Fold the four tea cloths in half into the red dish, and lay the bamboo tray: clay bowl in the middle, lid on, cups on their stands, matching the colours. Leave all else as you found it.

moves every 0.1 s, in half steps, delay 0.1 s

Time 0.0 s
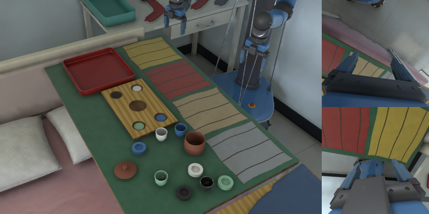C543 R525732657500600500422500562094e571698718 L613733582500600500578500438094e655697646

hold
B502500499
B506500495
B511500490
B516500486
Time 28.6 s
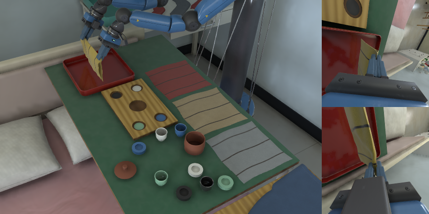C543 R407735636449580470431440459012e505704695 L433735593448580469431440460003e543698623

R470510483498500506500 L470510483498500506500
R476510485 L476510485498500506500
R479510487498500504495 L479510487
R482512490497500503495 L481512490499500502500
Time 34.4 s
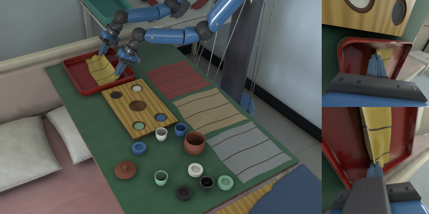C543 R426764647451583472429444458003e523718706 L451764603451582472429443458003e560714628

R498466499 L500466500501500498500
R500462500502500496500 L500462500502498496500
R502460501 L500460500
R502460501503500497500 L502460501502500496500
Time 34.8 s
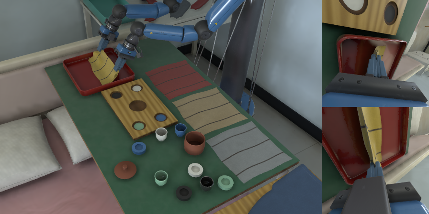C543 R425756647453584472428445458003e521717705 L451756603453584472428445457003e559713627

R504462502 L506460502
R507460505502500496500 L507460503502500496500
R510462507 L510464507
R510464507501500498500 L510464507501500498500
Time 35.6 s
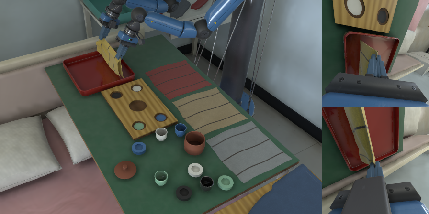C543 R429741649456586474426449456003e519716704 L455741605456586474426449457003e558712628

R508482506501500498500 L509482504501500498500
R505490504 L506490502
hold
R500500500
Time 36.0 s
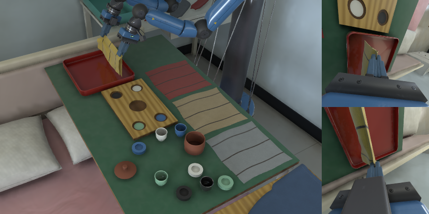C543 R431738650457587475425450456003e519716704 L457738606457586475425450456003e558712628

hold
hold
hold
hold
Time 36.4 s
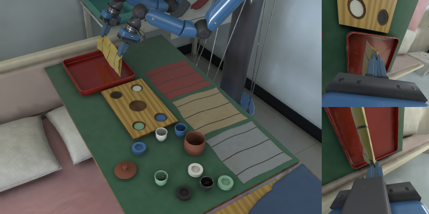C543 R431738650457587475425450456003e519716704 L457738606457587475425450456003e558712628

L502500501
hold
hold
hold
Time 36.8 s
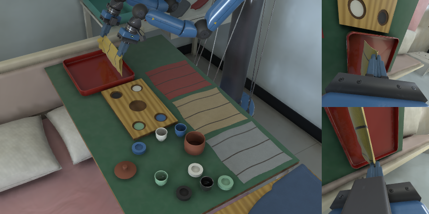C543 R431738650457587475425450456003e519716704 L457738606457587475425450456003e558712628

hold
hold
hold
hold
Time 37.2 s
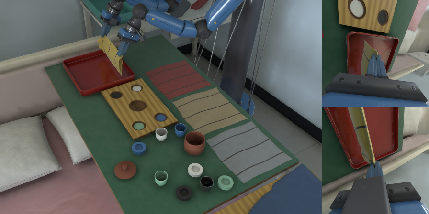C543 R431738650457587475425450456003e519716704 L457738606457587475425450456003e558712628

hold
hold
hold
hold
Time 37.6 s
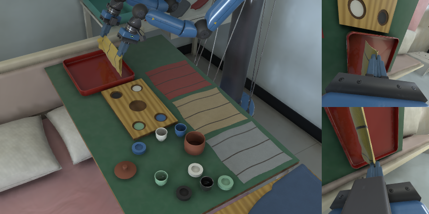C543 R431738650457587475425450456003e519716704 L457738606457587475425450456003e558712628

hold
hold
hold
hold
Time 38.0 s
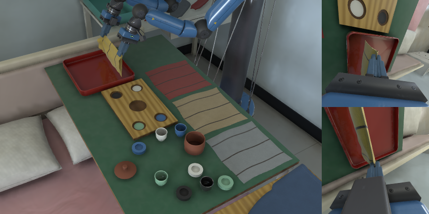C543 R431738650457587475425450456003e519716704 L457738606457587475425450456003e558712628

hold
R500508500 L500506500
R498514499 L498514499
R496516498 L497516497
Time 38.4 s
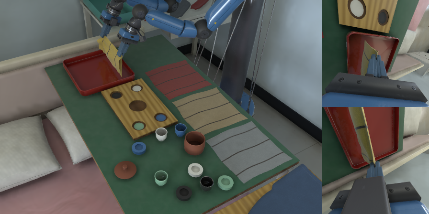C543 R431739650457587475425450456003e520716704 L457739606457587475425450456003e558712628

R496514498 L495514496
R494512498 L494512498
R493510497 L495510496
R492506494 L490506493
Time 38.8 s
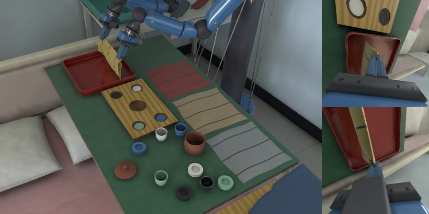C543 R429742649457587475425450456003e520717704 L456742606457587475425450456003e558712628

R488504493 L486504492
R481504490499500502500 L483504489499500502500
R479504489 L479504487
R479504487499500502500 L479506487499500502500
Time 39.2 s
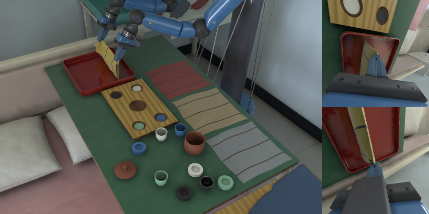C543 R426744647457586474426450456003e518715703 L452743603456586474426449457003e556711627

R479506487 L479506487
R479510487499500502500 L479508487499500502500
R479512489498500504500 L479512487
R479512489 L481514488499500502500
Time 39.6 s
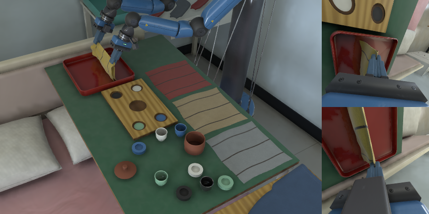C543 R421746644456586474426448456003e514713701 L447746601455586474426448457003e552708626

R481516490 L481514490498500504500
R481518490499500502500 L481518490
R482520490498500504500 L481520488497500501500
R484524491 L483522489497500503500
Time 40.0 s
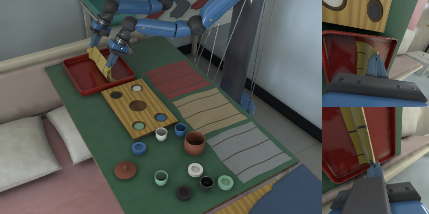C543 R417749642454585473427447457003e511710699 L443749598454585473427447457003e549705624

R484524491498500504500 L484526491498500504500
R484524491 L484524491498500504500
R486524492497500501500 L487522490
R488522493497500503500 L489524491499500502500
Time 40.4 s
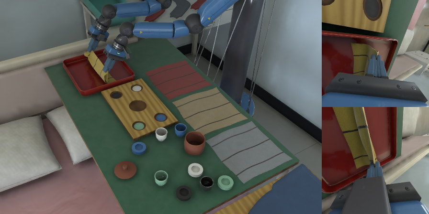C543 R413755640453584472428445457003e509709698 L439755596452583472428445458003e546703624

R488520493 L488522493498500504500
R490520493 L490520493
R490520493499500502500 L490518493499500502500
R490520493498500504500 L490518493
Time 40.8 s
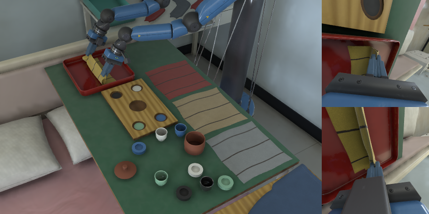C543 R410760638452583471429444458003e507707696 L436760594451582472429443459003e544700623

R491516496 L492520494499498502500
R493516497499500502500 L492518494497500503500
R493516497 L494516498
R496510498499500502500 L498508499499500502500
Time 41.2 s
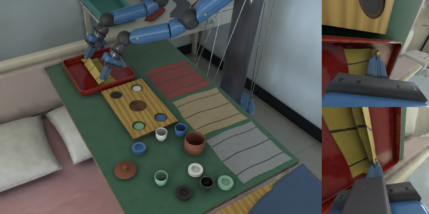C543 R408764637450582470430442458003e505705695 L434765593450581471430442459003e540696622

hold
hold
hold
hold
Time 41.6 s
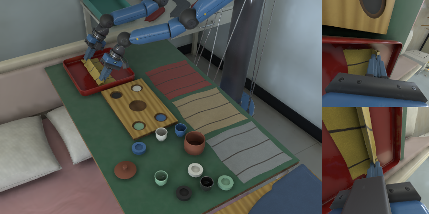C543 R408765637450581470430441459003e505704695 L434765593449581470430441459003e540695622

R496492498 L497492497
R493482495499500502500 L493482495499500502500
R490474493498500504500 L490474493498500504500
R488470493498500504500 L490472493
R486466492498500504500 L486466492498500504500
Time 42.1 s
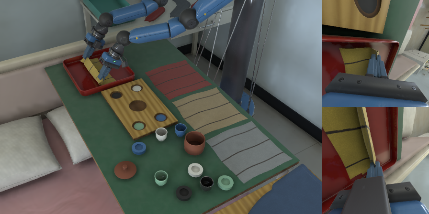C543 R407762636449580470431440459003e505704695 L433762592448580470431440460003e540695622

R484464491498502504500 L484462491496500505500
R482462490496502505500 L482462490496500505500
R482458490496500505500 L481460490498500506500
R482460490498500504500 L481458488
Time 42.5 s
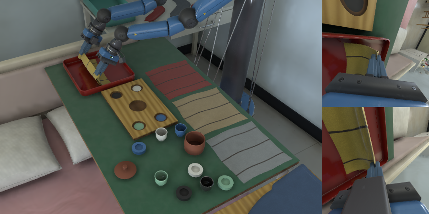C543 R403754634446578468433437461003e503702694 L429754590446578468433437461003e539694621

R481462490498500504500 L483460489497500503500
R481462488498500504500 L483464489497498503500
R482464490498500504500 L483464489
R484468491 L483466489499500502500
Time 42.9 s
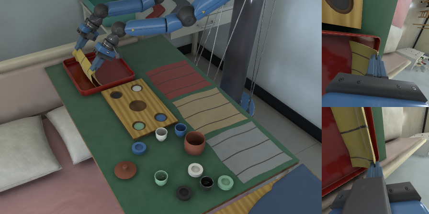C543 R399746631444576467434435462003e500698692 L425746587444576467435435462003e536690620

R484470491499500502500 L484472491498500504500
R488474493499500502500 L488476493
R492480494499500502500 L492480494
R494490498 L495488496
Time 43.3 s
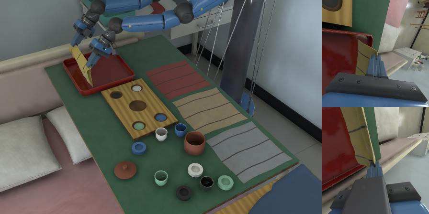C543 R395739629443575466436434462003e497695690 L421739585443575466436433462003e533686619

hold
hold
hold
hold
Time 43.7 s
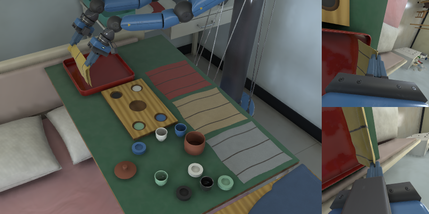C543 R395738629443575466436433462003e497694690 L421738585442575466436433462003e533685619

hold
hold
hold
hold
